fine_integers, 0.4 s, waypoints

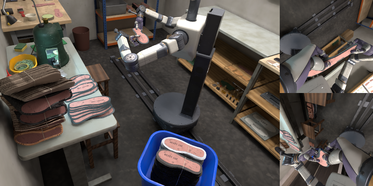R 506 -51 914, -41 91 2, 12 7 -99, 0, tips 15 38 124, 21 54 125, 5 51 125, -13 47 121, -28 49 110. L 434 47 902, -40 -90 14, -12 20 97, 1, tips 15 -37 125, 21 -54 126, 4 -53 125, -13 -50 122, -28 -52 109. Base. Camera -250 1540 1706, 30 -70 -65, -90 -44 6
50567,-5075,91430,-14978,-4336,2283,0,1504,3796,12410,2087,5365,12537,463,5093,12505,-1266,4741,12148,-2808,4899,10966,43433,4725,90209,13682,-4307,-1876,128,1511,-3721,12519,2076,-5402,12610,434,-5296,12523,-1285,-4984,12167,-2806,-5160,10934,0,0,0

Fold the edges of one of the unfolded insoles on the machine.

50623,-5049,91438,-14972,-4329,2283,19,1427,5199,11908,2008,4732,12257,405,4782,12381,-1217,4608,12094,-2789,4986,10965,43433,4714,90215,13681,-4310,-1874,2,1615,-4985,12016,2041,-4650,12280,434,-5056,12386,-1189,-4715,12077,-2779,-4999,10920,-50,15,-1
